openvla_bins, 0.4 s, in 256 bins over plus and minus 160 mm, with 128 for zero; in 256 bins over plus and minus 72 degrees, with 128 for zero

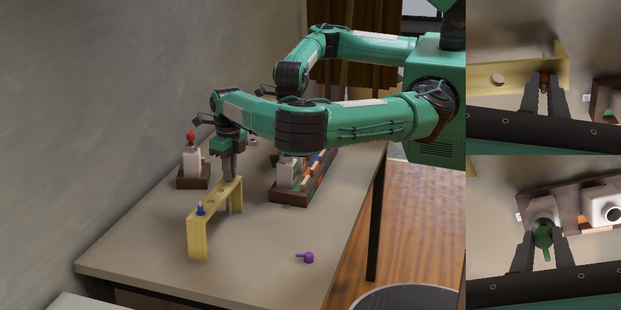R 154 -29 1702, 1 91 42, 38 -39 84, 23. L -9 53 1615, 3 90 43, 60 -36 72, 11. Base. Camera 867, -3 -90 -43

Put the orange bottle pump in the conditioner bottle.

127 121 125 128 128 128 0 128 128 128 128 128 128 0 128 128 128
